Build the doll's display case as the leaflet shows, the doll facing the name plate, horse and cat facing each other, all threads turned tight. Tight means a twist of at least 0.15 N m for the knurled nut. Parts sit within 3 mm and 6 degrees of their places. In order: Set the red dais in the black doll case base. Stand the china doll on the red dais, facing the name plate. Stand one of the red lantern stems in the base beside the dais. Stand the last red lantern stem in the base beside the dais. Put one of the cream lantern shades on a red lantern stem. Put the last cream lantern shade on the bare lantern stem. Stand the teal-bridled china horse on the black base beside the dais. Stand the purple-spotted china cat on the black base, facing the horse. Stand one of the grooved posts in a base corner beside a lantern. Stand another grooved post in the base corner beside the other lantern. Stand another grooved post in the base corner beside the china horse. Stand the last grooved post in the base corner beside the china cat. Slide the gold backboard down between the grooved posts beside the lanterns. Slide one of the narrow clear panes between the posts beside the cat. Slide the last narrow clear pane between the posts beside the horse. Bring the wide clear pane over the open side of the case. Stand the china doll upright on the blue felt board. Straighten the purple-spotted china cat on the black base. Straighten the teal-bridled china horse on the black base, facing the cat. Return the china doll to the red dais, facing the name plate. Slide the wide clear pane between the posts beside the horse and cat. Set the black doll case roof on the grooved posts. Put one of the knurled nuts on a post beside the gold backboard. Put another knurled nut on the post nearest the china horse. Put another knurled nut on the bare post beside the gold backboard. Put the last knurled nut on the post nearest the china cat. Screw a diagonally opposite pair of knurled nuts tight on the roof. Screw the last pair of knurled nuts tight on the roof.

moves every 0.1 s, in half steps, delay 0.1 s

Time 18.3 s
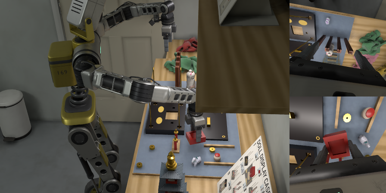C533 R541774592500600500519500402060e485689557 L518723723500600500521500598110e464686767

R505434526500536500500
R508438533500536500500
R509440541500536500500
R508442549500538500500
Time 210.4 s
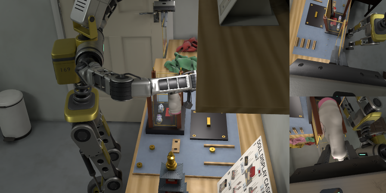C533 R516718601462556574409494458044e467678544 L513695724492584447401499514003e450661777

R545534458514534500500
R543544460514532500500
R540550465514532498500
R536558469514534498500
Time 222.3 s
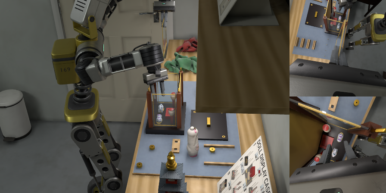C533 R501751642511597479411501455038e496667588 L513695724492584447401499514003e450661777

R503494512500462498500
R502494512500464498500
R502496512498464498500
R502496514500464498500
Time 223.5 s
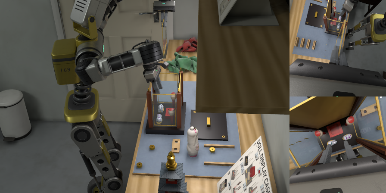C533 R502749651526596494477501403038e495665589 L513695724492584447401499514003e450662777

R500500516500462500500
R500500514500464500500
R500502514500464500500
R502502514500462500500
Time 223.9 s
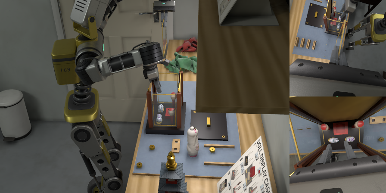C533 R503749654527596502505500400038e495666588 L513695724492584447401499514003e450662777

R500504516500462500500e500498498
R500504514500464500500
R500504514500464500500
R500504512500464500500
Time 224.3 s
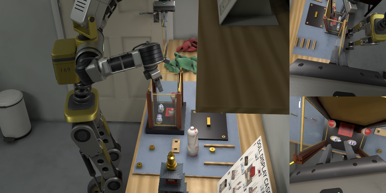C533 R503750658526596509534500406038e495667587 L513695724492584447401499514003e450661777

R502504512500464500497
R502504512498462502500
R500506512498462502500
R499508510498462500500
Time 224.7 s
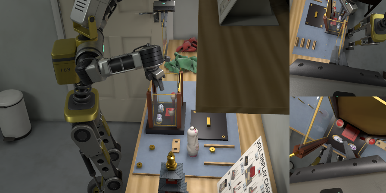C533 R503751661521596516559500419035e496668586 L513695724492584447401499514003e450662777

R501508508498464500500
R501510508498464502500
R501510508498462502500
R501512508498462502500
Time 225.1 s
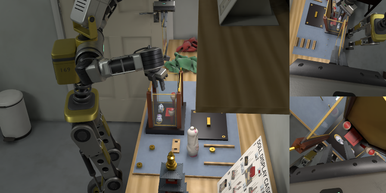C533 R503752663515597520579500439035e496671586 L513695724492584447401499514003e450661777

R501516506498462500500
R501522506498464500500e505510507
R501528504496464501500
R501536504496466501500
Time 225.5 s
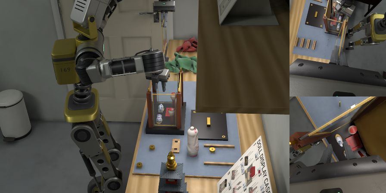C533 R503756664508597521593500464035e497674586 L513695724492584447401499514003e450661777

R502546502498470500500
R500558502500482500500
R500562502500492500500
R500540500
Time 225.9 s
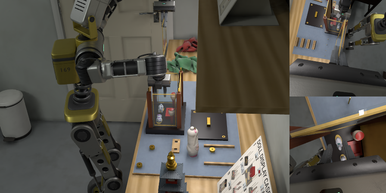C533 R504766665503598521599500485035e499681589 L513695724492584447401499514003e450661777

R500514498
hold
hold
R500518500
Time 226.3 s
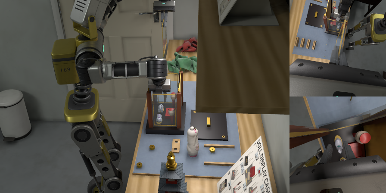C533 R503772665503598521599500486035e500684590 L513695724492584447401499514003e450661777

R500538500
R500546500
R500542500
R500524500
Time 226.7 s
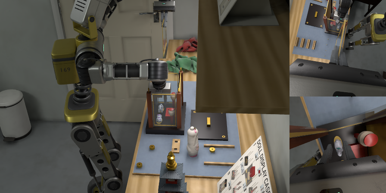C533 R503778665503598521599500486035e500688591 L513695724492584447401499514003e450661777

hold
hold
R500500500500498500496
hold
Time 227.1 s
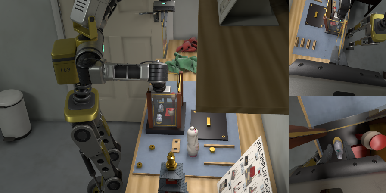C533 R503782665503598521599500486035e501690592 L513695724492584447401499514003e450661777

R500500500500500500496
hold
R500500500500500500496
hold
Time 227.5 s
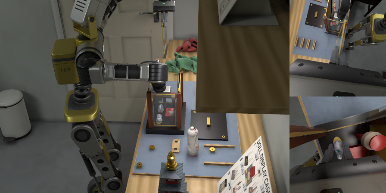C533 R503782665503598521599500486026e501690592 L513695724492584447401499514003e450661777

R500500500500500500496
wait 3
R500494502
R501488506
R502490512
R502496514
